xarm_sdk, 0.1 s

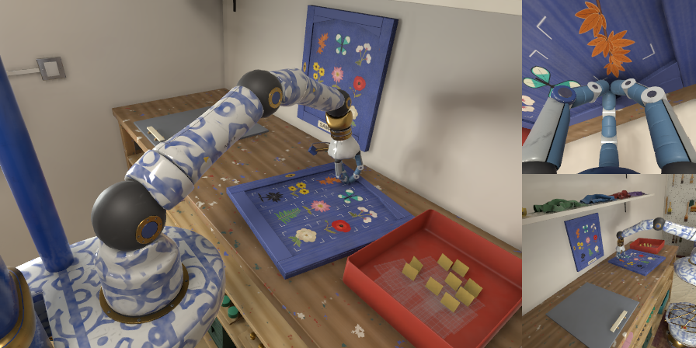R 723 85 30, 20 -18 -96, 95 27 15, 4, tips 0 -8 145, 8 7 146, -10 6 147. Base. Camera -29 -462 593, 51 68 -53, 81 -59 3
arm.set_servo_cartesian([723.0, 84.6, 30.1, 171.1, 13.1, 103.7])
arm.set_gripper_position(23)
arm.move_thumb(0.0, -8.3, 145.1)
arm.move_index(7.7, 6.6, 145.9)
arm.move_middle(-9.7, 5.7, 146.9)
base.move(0.0, 0.0, 0.0)

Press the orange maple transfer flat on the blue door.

arm.set_servo_cartesian([719.0, 84.2, 26.1, 171.5, 13.0, 103.9])
arm.set_gripper_position(59)
arm.move_thumb(0.0, -15.3, 148.1)
arm.move_index(11.8, 4.8, 146.9)
arm.move_middle(-10.3, 5.7, 146.6)
base.move(-0.1, 0.0, 0.0)
